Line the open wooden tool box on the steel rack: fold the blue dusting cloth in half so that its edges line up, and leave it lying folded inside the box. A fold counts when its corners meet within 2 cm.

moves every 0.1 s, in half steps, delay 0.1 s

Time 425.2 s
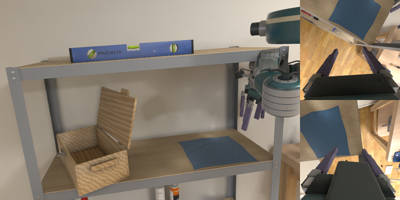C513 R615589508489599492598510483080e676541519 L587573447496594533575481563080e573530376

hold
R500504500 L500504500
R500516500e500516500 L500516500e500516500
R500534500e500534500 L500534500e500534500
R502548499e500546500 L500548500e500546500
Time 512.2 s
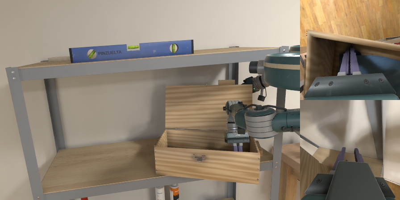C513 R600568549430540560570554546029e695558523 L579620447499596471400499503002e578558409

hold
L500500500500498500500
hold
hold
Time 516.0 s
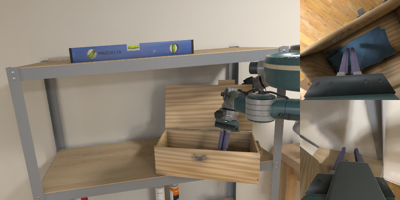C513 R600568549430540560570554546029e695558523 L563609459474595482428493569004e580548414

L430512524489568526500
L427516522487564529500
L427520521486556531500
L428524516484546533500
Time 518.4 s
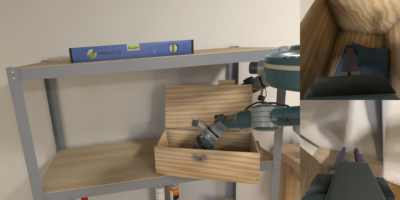C513 R600568549430540560570554546029e695558523 L528622473429571501502500600000e588560423

L505476496
L505476496
L504484499
hold
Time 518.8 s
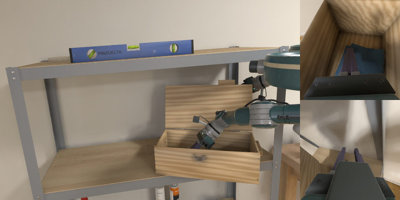C513 R600568549430540560570554546029e695558523 L530618473429571502503500600000e586557422

hold
hold
L484508511501512502500
L469514521501524504500
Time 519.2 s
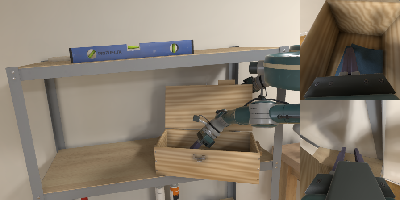C513 R600568549430540560570554546029e695558523 L529617473429571502503500600000e586556422

L461518523502526506500
L467518524502524506500
L480518516
L491516505501506502500
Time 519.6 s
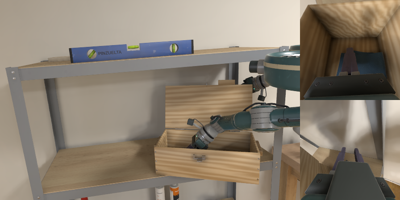C513 R600568549430540560570554546029e695558523 L522621478428568515520500598000e587560422

L496510495
L498506486
L498506480
L498506478
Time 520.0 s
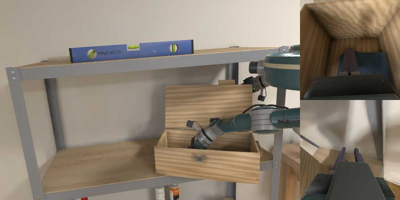C513 R600568549430540560570554546029e695558523 L521622477428567516522500598000e587561421

L500506477
L500504477
L508494485e486480487
L517484495
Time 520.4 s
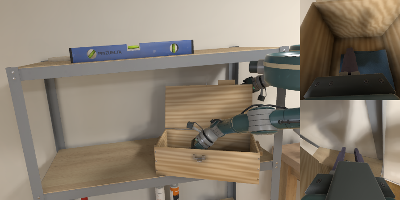C513 R600568549430540560570554546029e695558523 L521622473428567516522500598000e583560416

L521474500
L519474501
L511482501
hold
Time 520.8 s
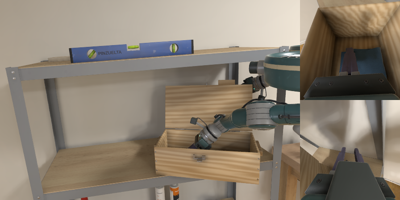C513 R600568549430540560570554546029e695558523 L525617473428568516522500598000e581555414

hold
hold
L501504487500486500500
L503508474501472502500
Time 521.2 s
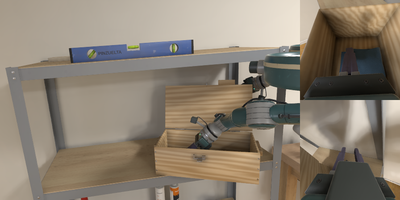C513 R600568549430540560570554546029e695558523 L525617473428568515521500598000e581554414

L503512466499464504500
L501512466499464504500
L500514471501468502500
L502516477501474502500
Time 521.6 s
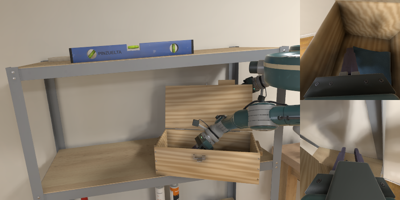C513 R600568549430540560570554546029e695558523 L525619467425566497496500600000e584557419

L502516485
L501516496
L495510504500506500500
L494506510500512500500
